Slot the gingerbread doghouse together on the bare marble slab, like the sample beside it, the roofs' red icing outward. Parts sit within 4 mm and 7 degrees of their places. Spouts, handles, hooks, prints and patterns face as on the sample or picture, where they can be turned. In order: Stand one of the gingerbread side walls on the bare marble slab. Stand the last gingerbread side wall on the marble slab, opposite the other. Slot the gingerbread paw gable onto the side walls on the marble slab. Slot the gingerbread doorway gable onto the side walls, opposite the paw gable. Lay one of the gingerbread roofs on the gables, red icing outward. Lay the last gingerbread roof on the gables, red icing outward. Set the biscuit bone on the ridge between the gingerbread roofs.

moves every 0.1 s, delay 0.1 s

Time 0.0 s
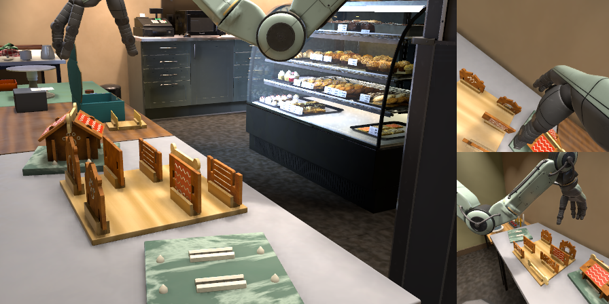C516 R433514495500600500413500451115t519487648i527625649m505626650r484626645e526507506

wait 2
Ri501500500m501500500r500488501
Ri502500500m502500500r500451492
Ri503500500m502500500r502430465
Rm502500500r503441438
Rr504473445
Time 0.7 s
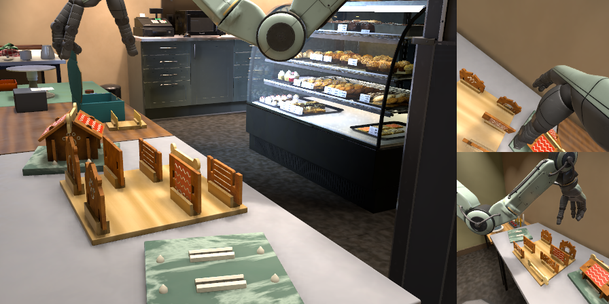C516 R433514495500600500413500451115t519487648i529625649m507626650r483591643e526507506

hold
Rr500500491
hold
R500498500
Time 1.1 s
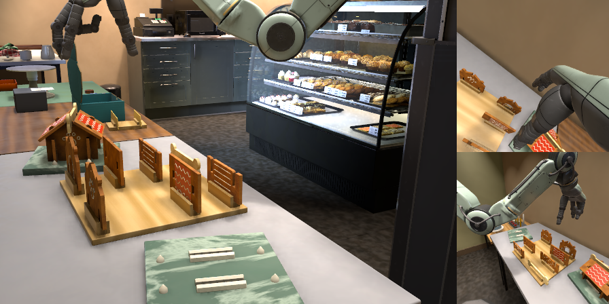C516 R433514495500600500413500451115t519487647i530625649m508626650r487549581e526507506

R500491500e500491500
R500483500e501482500
R500477500e500477500
R501474500e498477500
